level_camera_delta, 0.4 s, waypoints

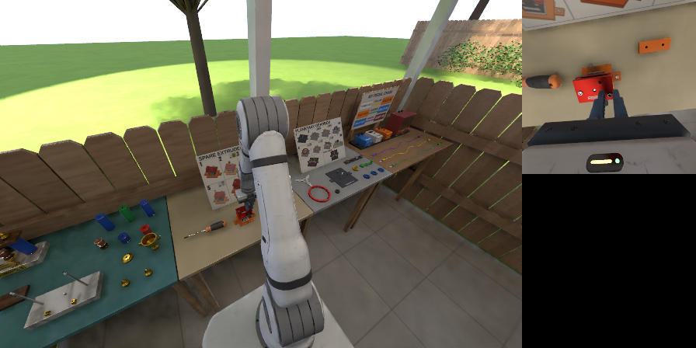R -57 677 547, 0 100 -1, 91 0 42, 14. Base. Camera 768, 0 65 76, 100 0 0

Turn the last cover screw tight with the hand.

R500501500500431501500 B500500500
